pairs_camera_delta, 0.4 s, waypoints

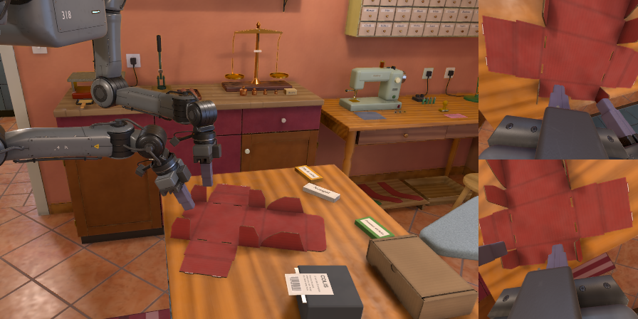R -140 124 1019, 38 81 45, -16 53 -83, 0. L -95 68 1119, 5 96 27, -15 27 -95, 0. Base. Camera 624, 2 -91 -42

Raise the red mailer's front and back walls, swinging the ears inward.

R: position x=-12 y=-8 z=-18 rotation rx=-6.9 ry=+7.1 rz=-12.5 grip=+20 | L: position x=+90 y=+2 z=+9 rotation rx=+5.7 ry=-2.2 rz=+6.4 grip=+23 | base forward=+0 left=+0 turn_left=+0.0
